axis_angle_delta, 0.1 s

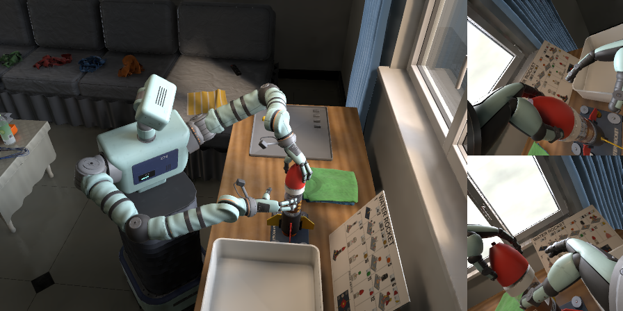R 566 281 280, -36 90 -24, 93 38 0, 81, tips 13 -9 103, 18 88 104, 3 89 105. L 537 357 313, -1 -2 -100, -95 -32 1, 58, tips 13 -7 105, 18 -77 106, 4 -77 105. Base. Camera 1295 -353 1242, -66 40 -63, 54 84 -2

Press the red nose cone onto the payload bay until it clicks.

right position: -0.2 1.7 -2.4; rotation: 0.79 0.40 -0.46 2.0; middle: 0.0 0.0 0.0
left position: 0.0 0.0 0.0; gripper: 4.3; thumb: 0.0 -2.3 -0.3; index: -0.1 1.2 0.0; middle: 0.1 1.1 -0.1
base: 0.0 0.0 0.0
